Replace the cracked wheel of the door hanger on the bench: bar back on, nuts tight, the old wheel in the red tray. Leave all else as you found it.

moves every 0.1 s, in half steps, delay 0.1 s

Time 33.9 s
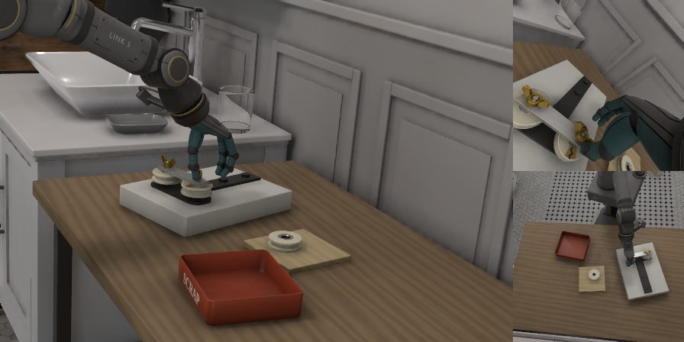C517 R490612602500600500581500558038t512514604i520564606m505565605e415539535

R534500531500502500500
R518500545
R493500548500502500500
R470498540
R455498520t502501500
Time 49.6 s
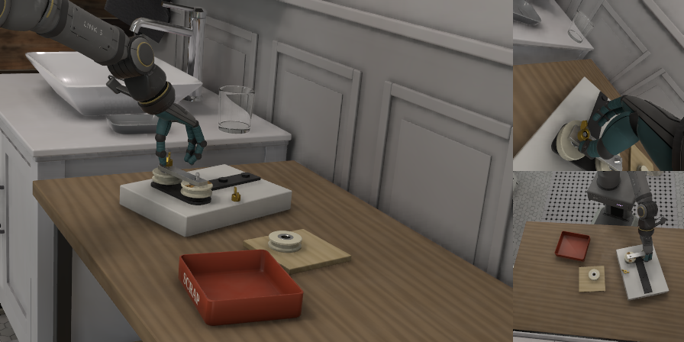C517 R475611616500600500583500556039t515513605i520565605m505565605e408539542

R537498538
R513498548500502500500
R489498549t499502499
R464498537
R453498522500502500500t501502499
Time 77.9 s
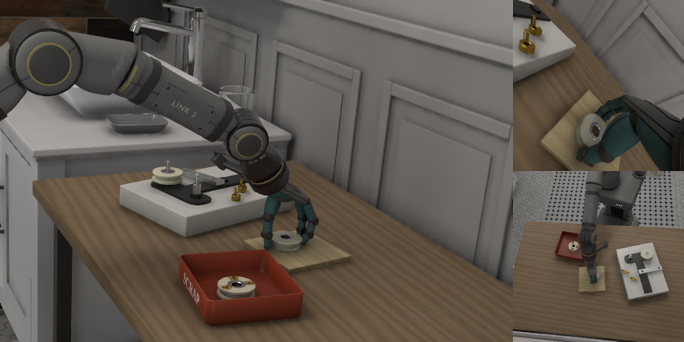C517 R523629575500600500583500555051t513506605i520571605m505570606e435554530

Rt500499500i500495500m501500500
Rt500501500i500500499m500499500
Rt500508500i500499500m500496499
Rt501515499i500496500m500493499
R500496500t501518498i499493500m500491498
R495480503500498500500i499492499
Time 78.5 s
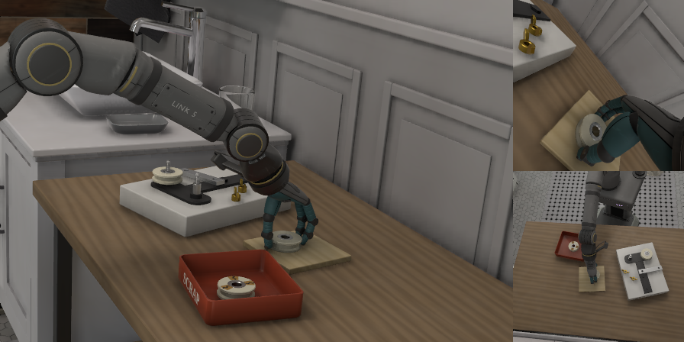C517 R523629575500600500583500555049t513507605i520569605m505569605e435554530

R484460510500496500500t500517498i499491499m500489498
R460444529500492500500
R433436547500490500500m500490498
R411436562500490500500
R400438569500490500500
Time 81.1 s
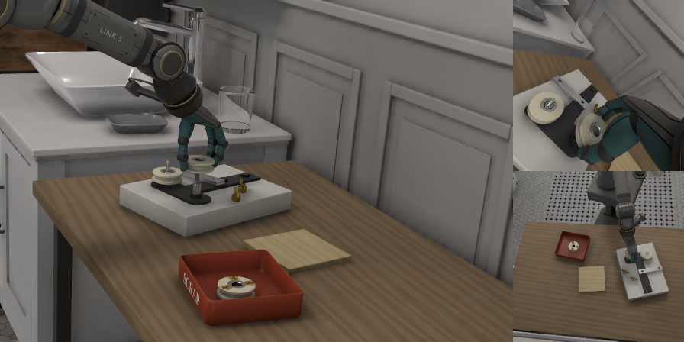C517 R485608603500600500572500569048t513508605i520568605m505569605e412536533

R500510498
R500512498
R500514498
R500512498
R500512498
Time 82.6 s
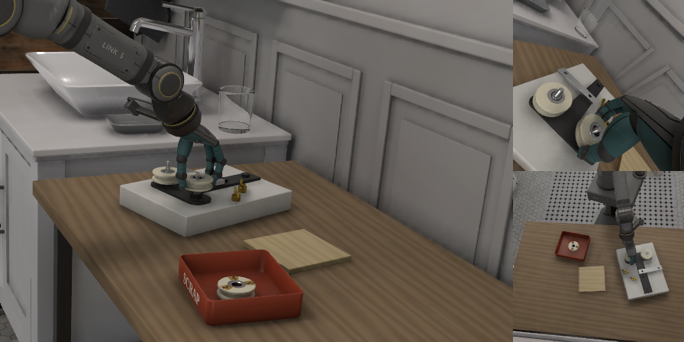C517 R484616603500600500572500569048t513508605i520568605m505569605e414538535

R500514498
R500512498
hold
hold
hold
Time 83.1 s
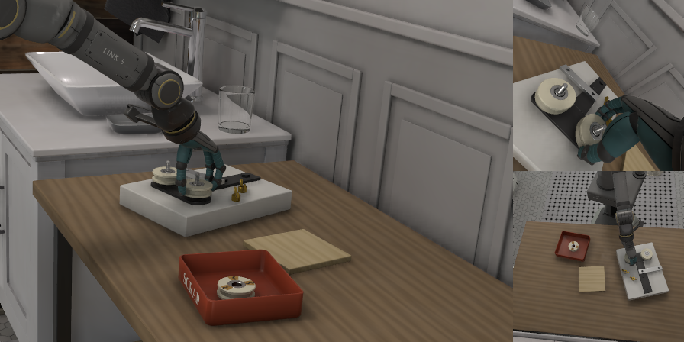C517 R484619603500600500572500569048t513508605i520568605m505569605e415539535

R500500498t500513499i499494500m500492499
Rt500504500i500498500m500497500
Rt500499500i500501500m500501500
Rt500499500i500501500m500501500
Rt500498500i500502500m500502500
Rt500498500i500502500m500502500
Rt500495500i500506500m500506500
Rt500495500i500506500m500506500
Ri500505500
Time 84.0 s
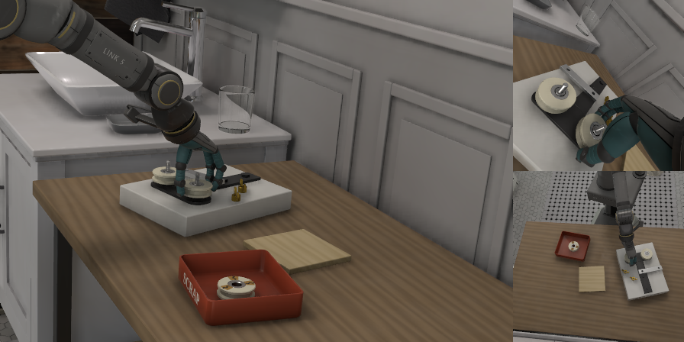C517 R484619603500600500572500569055t513505605i520572605m505573606e415539535

hold
R500494498
R500480498
R502462500
R501444508
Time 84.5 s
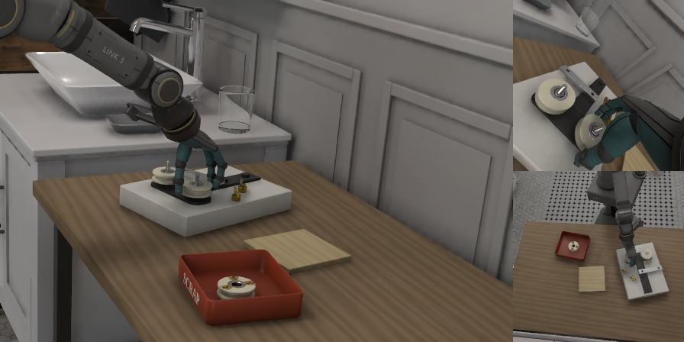C517 R484618603500600500572500569064t513501605i520577605m505577606e414538535

R501436522
R500454559
R501484591
R502512615
R502522615
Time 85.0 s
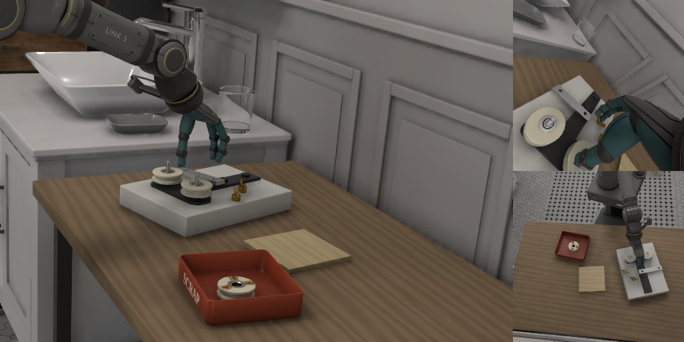C517 R484609613499600500572500569064t513501605i520577605m505577606e414539538

R501520595
R500516569500500498500
R501508536
R500504514
hold
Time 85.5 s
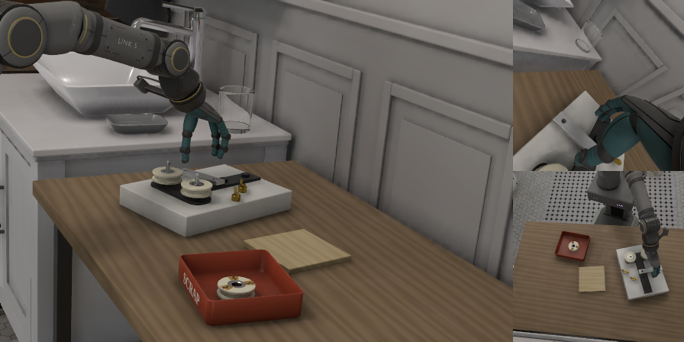C517 R485613630500600499572500569064t513501605i520577605m505577606e418551551

hold
R500510500497498495500t500502500i500498500m500498500
R500524502493498493500t500508500i500492500m500492500
R500536502491498491500t500512500i500489500m500488500
R500540500493500493500t500511500i500489500m500488500
R500538498t500509500i500495500m500495500
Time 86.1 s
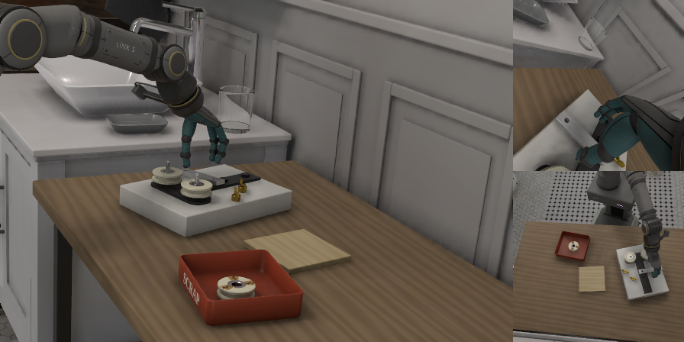C517 R485616631503600497571500570051t513507605i520570606m505570606e417552553

R500532498t500503500i500495500m500496500
R501520496t500503500i500497500
Rm500497499
Rt500507498i499495499m500495498
Rt500501500i499500500m500500499
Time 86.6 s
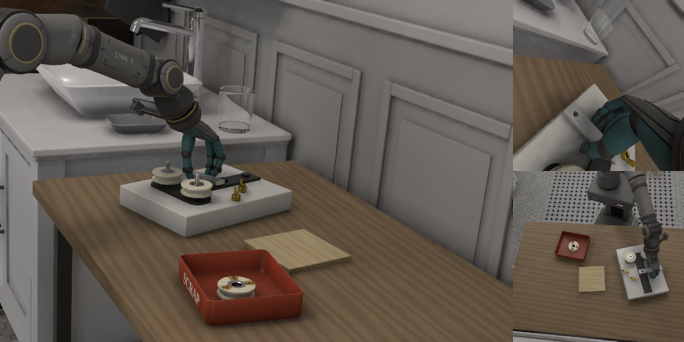C517 R485622631505600495571500570036t513515605i520563606m505563606e417554555

Ri500501500m500501500
Rt500500501i500498500m500499501
Rt500504500i501495500m500496501
Rt500505500i500495500
Rt500505500i500495500m500495500
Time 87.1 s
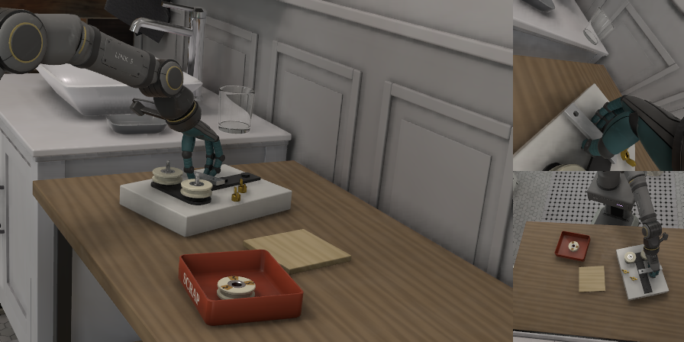C517 R485622630505600495571500570027t513519605i520558605m505559605e417554555

Rt500505500i500495500m500495500
Rt500504500i500495500m500495500
Rt499504500i500495500m500495500
Rt500501500i500499500m500499500
Rt500508498i499497499m500497498
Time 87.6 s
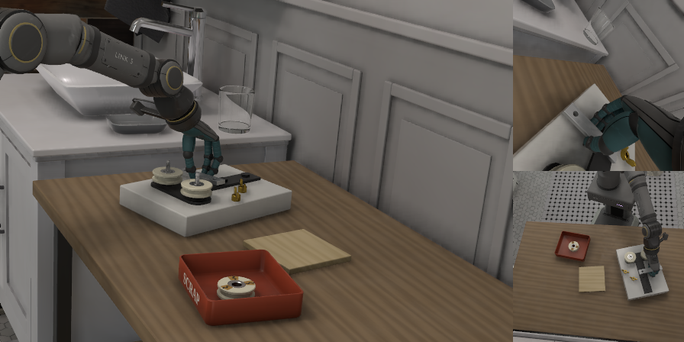C517 R485622630505600495571500570018t513523605i520553606m505553606e417554555

Rt501514496i499495498m500495497
R500496498t502517494i499492497m500493496
R501480496
R498462488502500502500t501517495i499491497m499491497e487480490
R489444460504500503500t501516495e478454467
R479436432505500505500
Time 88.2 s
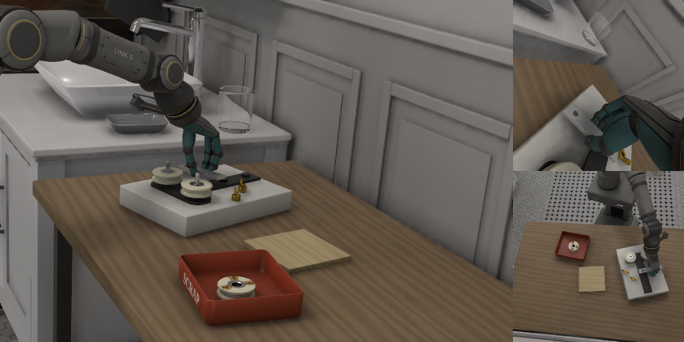C517 R484619629504600495571500570016t513525604i520553605m506553605e416553554

R472438411505502505500
R469448407505502505500
R475470422503502505500
R480488441503500506500
R491500466
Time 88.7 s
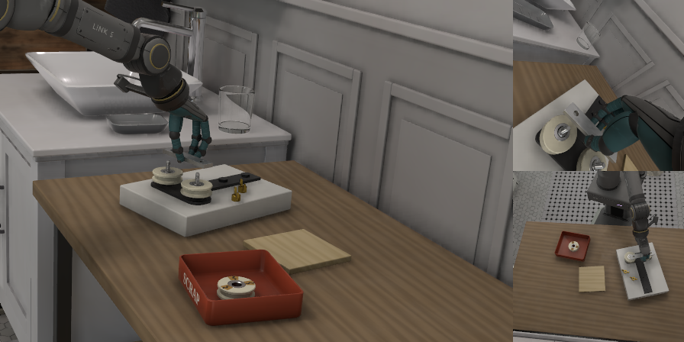C517 R479608613502600499572499569016t513525604i520553605m505553605e409539540

hold
hold
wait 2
R501500496500502500500
R501502494500504500500
R501506496
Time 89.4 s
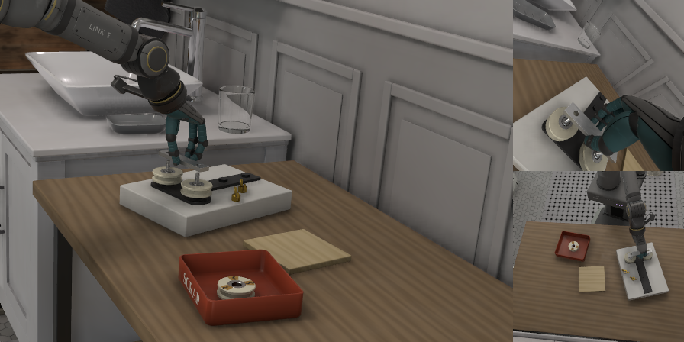C517 R478609610500600500572500569016t513525604i520553605m505553605e409537537

R500508498
R500512498
R500512498
R501514496
R500512498
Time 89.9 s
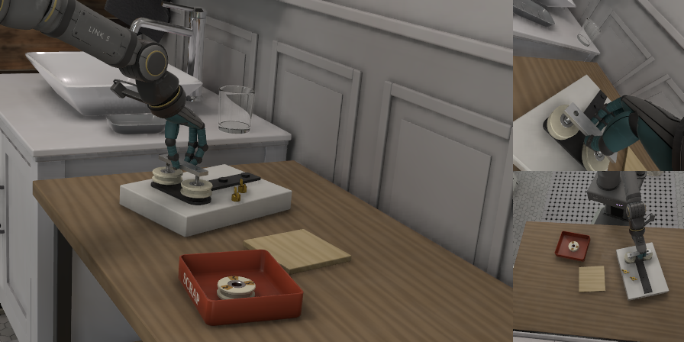C517 R478611610500600500573500568016t513525604i520553605m505553605e408537538

R502512498
R502512498
R502512498
R500512498
hold
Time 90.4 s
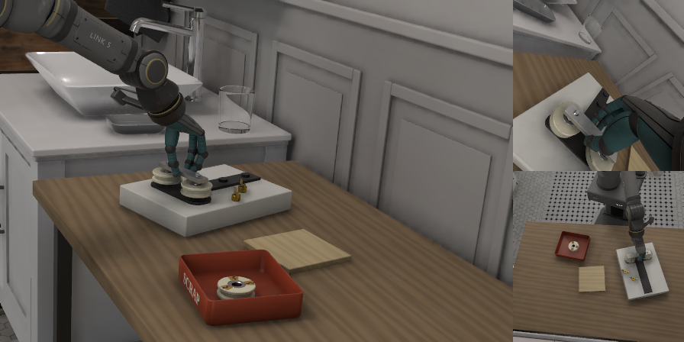C517 R478614610500600500573500568016t513525604i520553605m505553605e409538539

hold
hold
hold
R500500498t501509498i499495499m500496499
Rt499500500i500499500m500499500
Rt500499500i500501500m500501500
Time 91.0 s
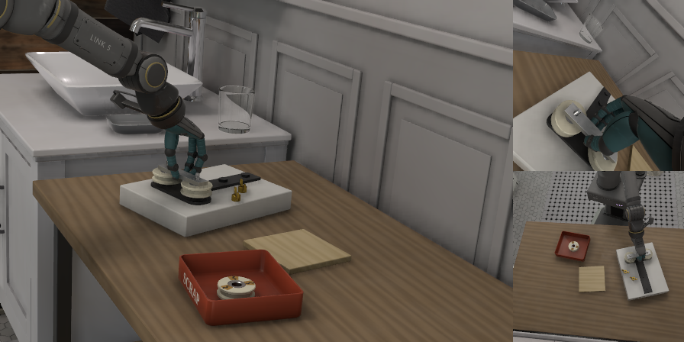C517 R478615610500600500573500568016t513524604i520553605m505553605e409538539

Rt500499500i500502500m500502500
Rt500499500i500503500m500503500
Rt500498500i500503500m500503500
Rt500495500i500506500m500506500
Rt500496500
hold
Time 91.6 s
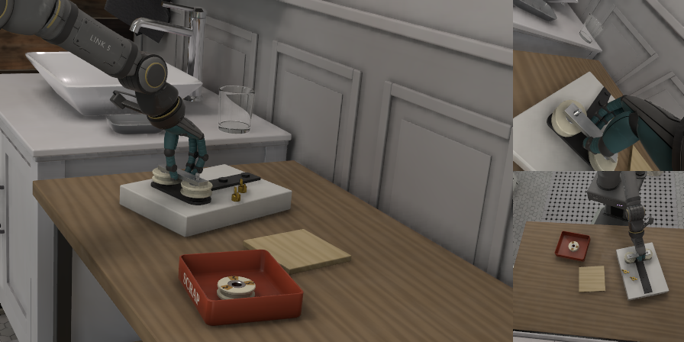C517 R478615610500600500573500568024t513520605i520557605m505557606e409538539

hold
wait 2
R500490498
R500474498
R508460497502506500500
R525454495502514500500
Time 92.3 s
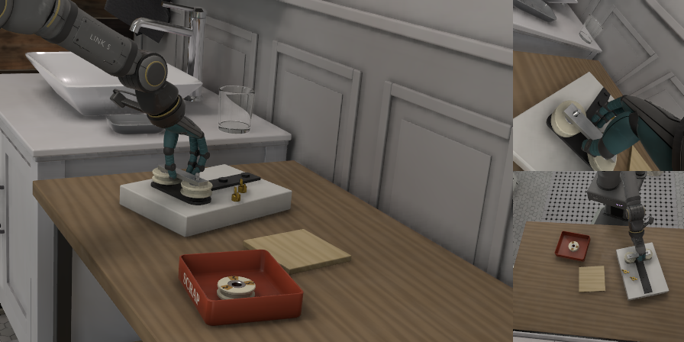C517 R478614610500600500573500568030t513518605i520561605m505561606e409538539

R552462491500524500500
R583480487500528500500
R601502484500530500500
R603524484500530500500
R587534486500530500500
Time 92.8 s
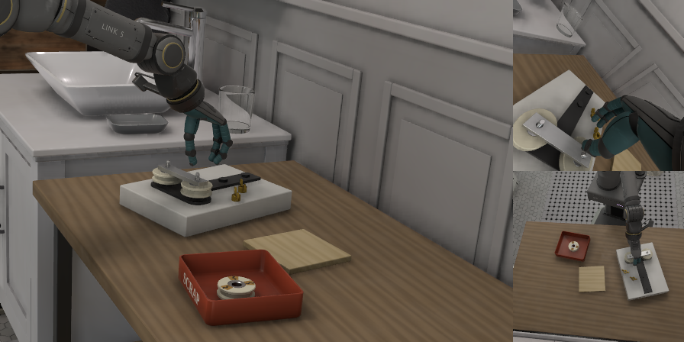C517 R489608609500600500583500556030t513518605i520561605m505561606e412541541

R562532490500530498500
R539522493500526498500
hold
R506504497
hold
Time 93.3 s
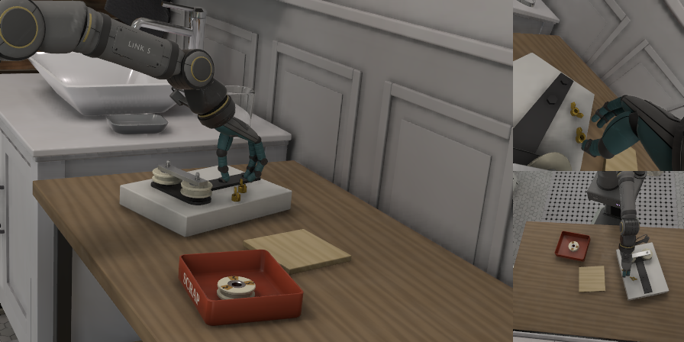C517 R502614607500600500592500539030t513518605i520561605m505561606e418548548

hold
hold
R500518498500508500500
R501538496500516500500
R501548496500516500500
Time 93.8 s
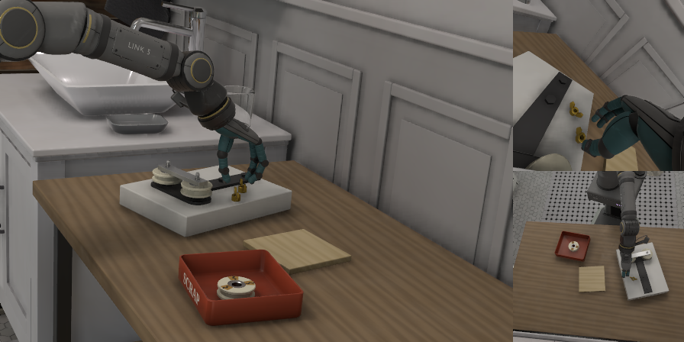C517 R502615607500600500593500537030t513518605i520561605m505561606e418549548

R501542496
R499526496
hold
R500502498
hold
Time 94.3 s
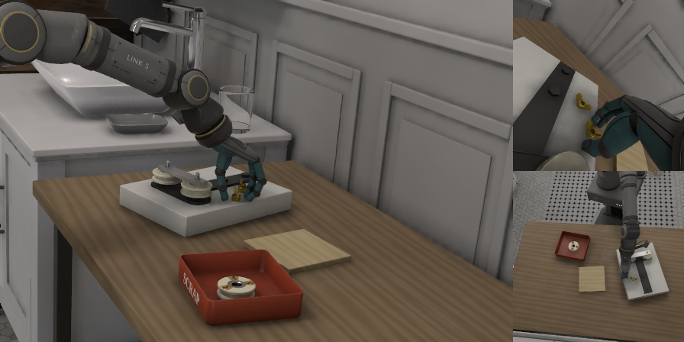C517 R502622606500600500595500531030t513518605i520561605m505561606e417551551

hold
Rt500504500i500497500m500496500
Rt500507500i500494500m500494500
hold
Rt500506500i499494500m500494500
Rt500505500i499494500m500494500
Rt500505500i500494500m500494500
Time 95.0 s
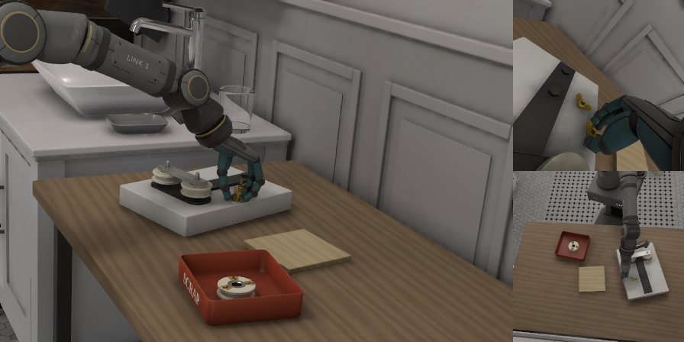C517 R502622606500600500595500531018t513524605i520555606m505555606e417551551

Rt500506500i500494500m500494500
Rt500507499i500494499m500494499
Rt500502499i500499499m500494499
Rt500507498i499497499m500498499
Rt501512496i499495498m500497498
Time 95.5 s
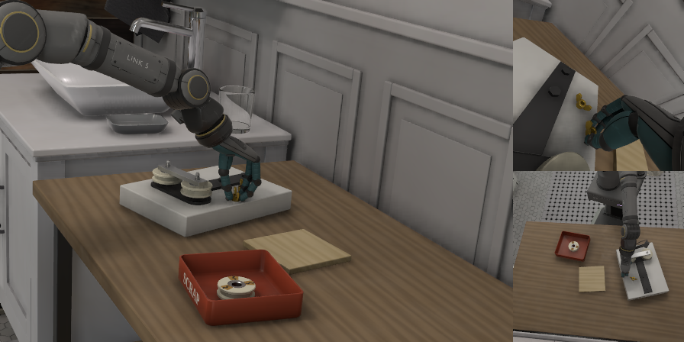C517 R502622606500600500595500531009t513526606i520549606m505548606e417551551

Rt501514496i499494498
R500496498m500496498
R500486498500494500500t501511497
R498472498500484500500
R494464497500472500500
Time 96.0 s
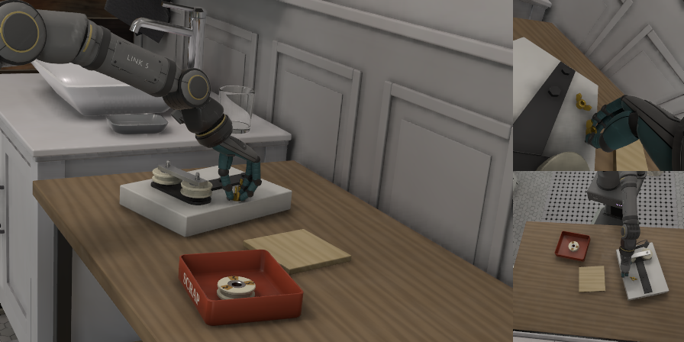C517 R502622606500600500595500532008t513528605i521549606m506548605e417551551

R490464497500462500500
R485466494500456500500
R479470493502454500500
R475470492502454502500
R473472492500454502500
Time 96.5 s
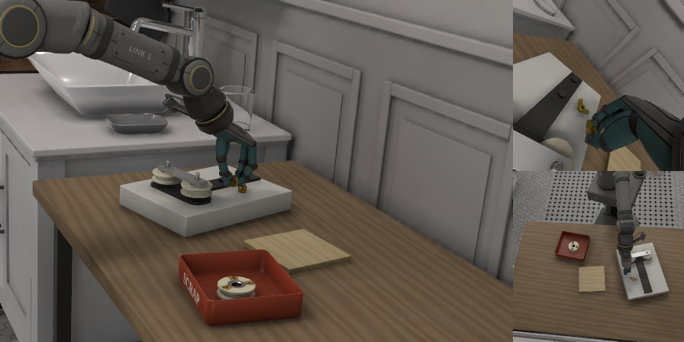C517 R500615606500600500585500552008t513528605i521549606m506548605e420546543

R473474492500454502500
R473476492500452500500
R471478492502452500500
R469482492500452500500
R467486491500454500500t502512496i498493498m499495497
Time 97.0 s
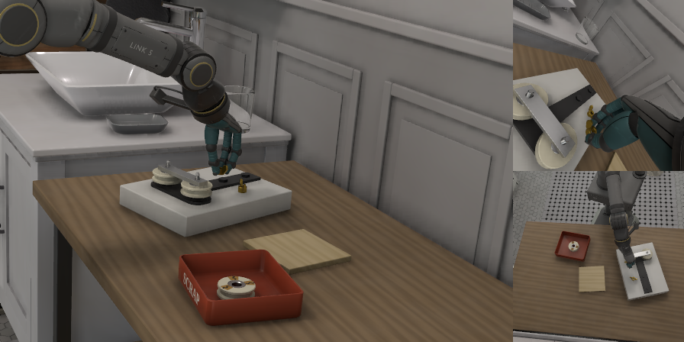C517 R494610604500600500560500580008t513528605i521549606m506548605e422542533

R465490493500454500500t502513496
R465494491502454500500
R467498491502456502500
R479500493502468502500
Ri498492497m500495498
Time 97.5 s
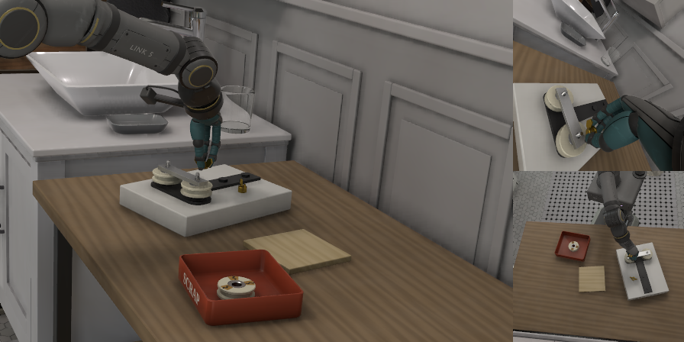C517 R486608603500600500530500595008t513528605i520549606m505547605e424541527

R498498498500494500500t501513496
hold
Rt501514496
R500500498i499491497
R500504498
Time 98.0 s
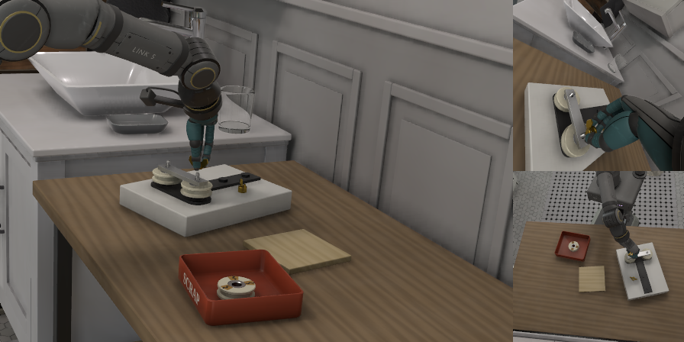C517 R485608603500600500522500597008t513528605i520549606m506547605e425542526

R498508498t501514495
R498508498
R500508498
R500506498
R500506498
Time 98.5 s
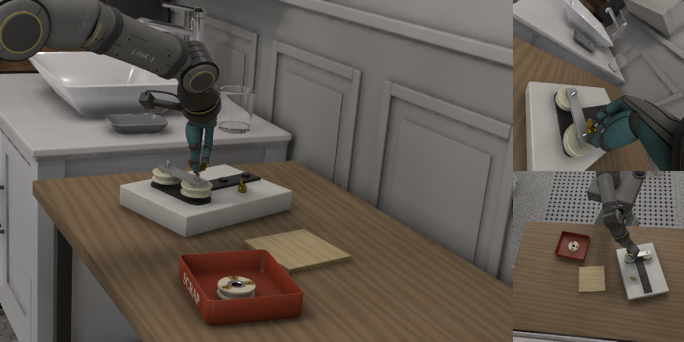C517 R484609603500600500522500597007t513529605i521549606m506548605e425542526

R500506498
R500506498
R500508498
R500508498
hold
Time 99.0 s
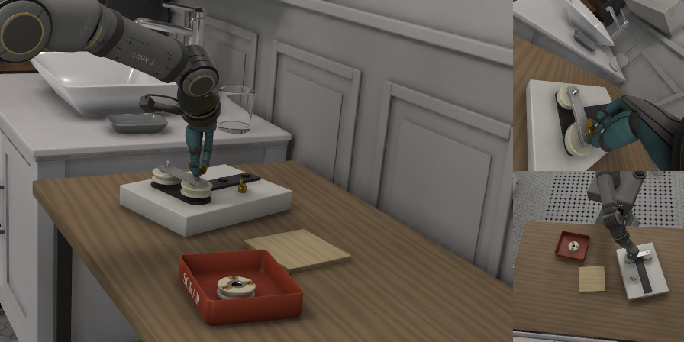C517 R485611603500600500522500597007t513529605i521549606m506548605e425542526

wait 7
Rt500507498i499496499m500497499
Rt501500500i500499500m500499500
Rt500499500i500501500m500501500
Rt500499500i500502500m500502500
Rt500498500i500503500m500503500
Rt500498500i500503500m500503500
Rt500492499i499509499m500510499
Rt500488499i499513499m500514499
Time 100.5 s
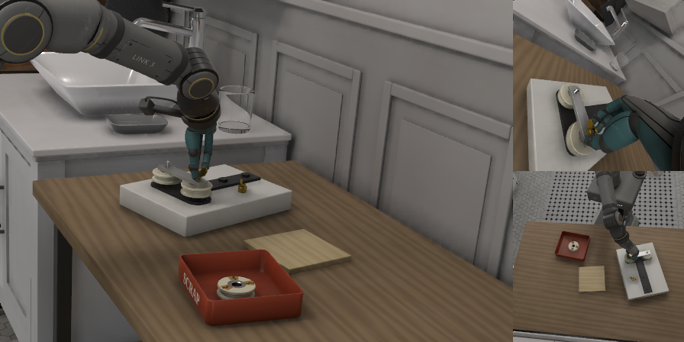C517 R484612603500600500522500597013t513525605i521552606m506551606e425543526

Rt500490500m500512500
hold
hold
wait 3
R495498505
R486496516
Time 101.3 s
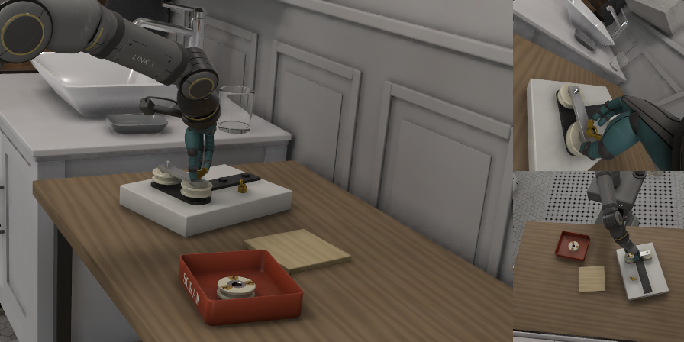C517 R484612603500600500522500597038t513514605i520565605m506565605e425543526

R480496529
R480498542
R489498547500498500500
R501500549
R519500541
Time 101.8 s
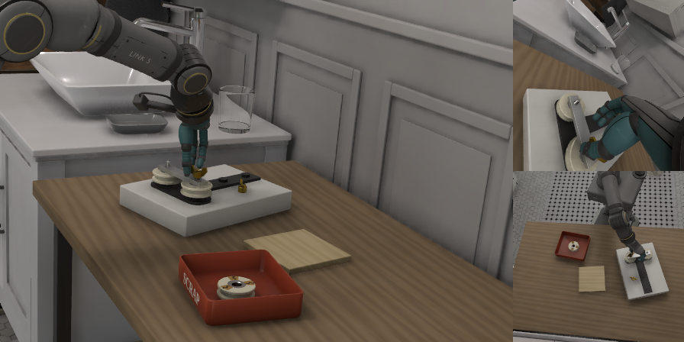C517 R481611609500600500522500598038t513514605i520565605m506565605e425543530

R532500531500498500500
R542500514t499502499
R547500494500498500500
R542500476500498500500
R530498460t498501500
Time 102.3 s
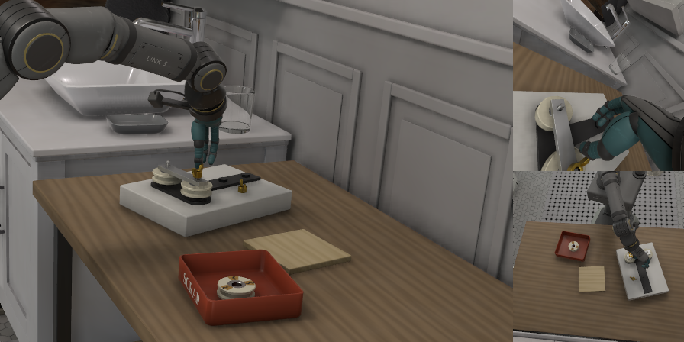C517 R487611615500600500521500598038t514514604i520565605m506565605e430550535

R511498453
R491498452500498500500t498499500
R471500462500496500500t498498500
R457500474
R452500493t500497500
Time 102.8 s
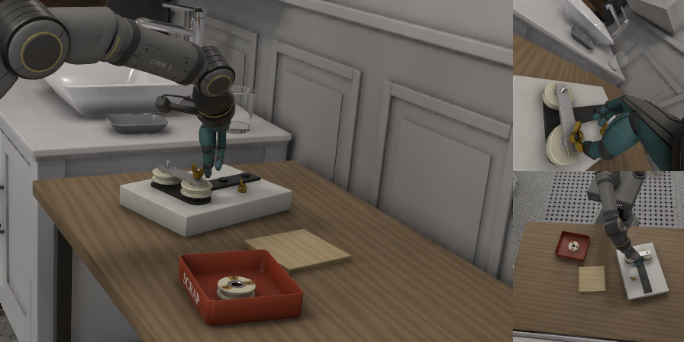C517 R490611607500600500520500598036t512516604i520565605m506565605e430547530

R454498514502498500500
R465498531t502497501
R480500542500496500500t503499501
R500500544
R520500543t503503500
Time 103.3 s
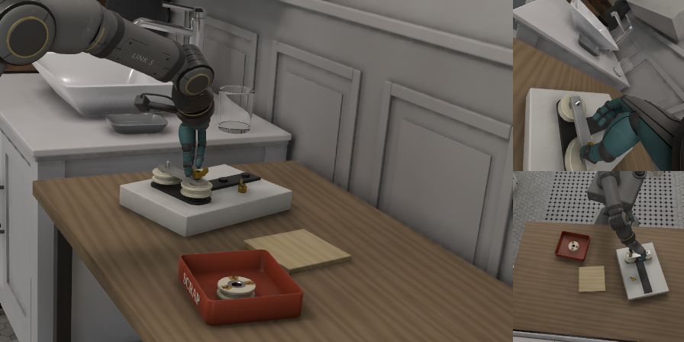C517 R481611609500600500518500598041t511511605i520565605m506565605e426544529

R536498529500498500500
R547500513t501504500
R548500491502498500500
R540500473t499503500
R526498459502498500500
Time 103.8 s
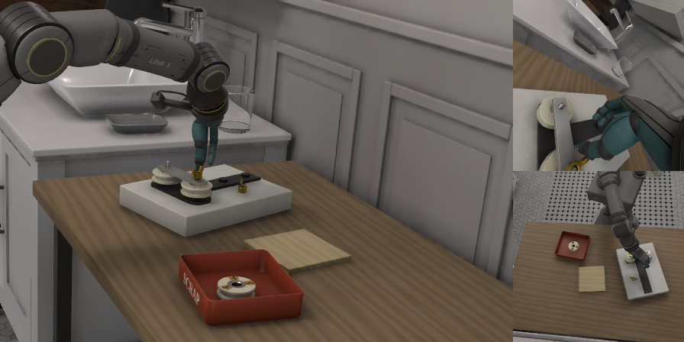C517 R486612615500600499516501599039t515513605i520565605m506565605e431551535

R507500450500498500500t498501499
R488500454t497499499
R471500464500498500500
R463500479t498497500
R465498491500496500500t499496500
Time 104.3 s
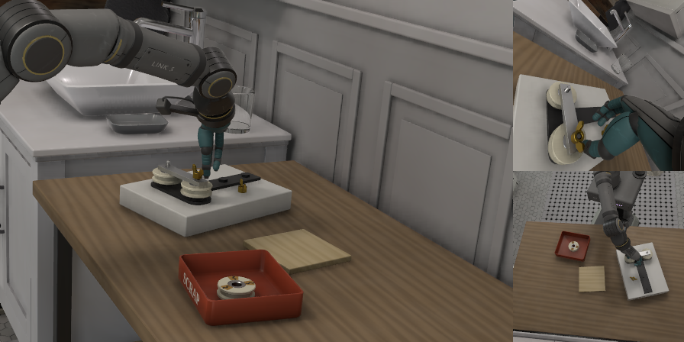C517 R489612607500600500515500599035t513517604i520565605m506565605e430548529

R474498500
R486498502t502497501
hold
Rt503500501
Rt504501500
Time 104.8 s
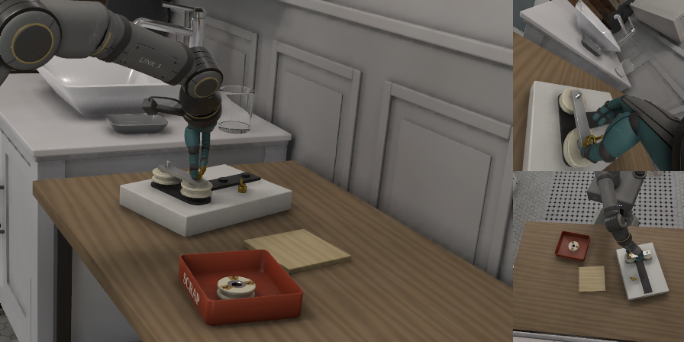C517 R483612606500600500513500599040t510512604i520565605m506565605e428545528

hold
Rt504502500
hold
hold
Rt502502500
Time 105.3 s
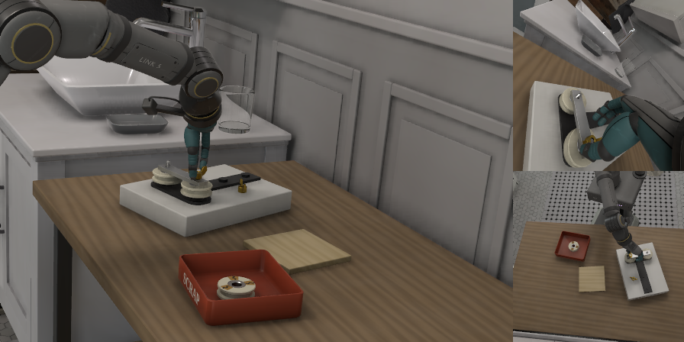C517 R483612606500600500513500599039t513513605i520565605m506565605e428545528

hold
R498498500
R490498511500502500500t502502500
R483498524
R485500538500504500500
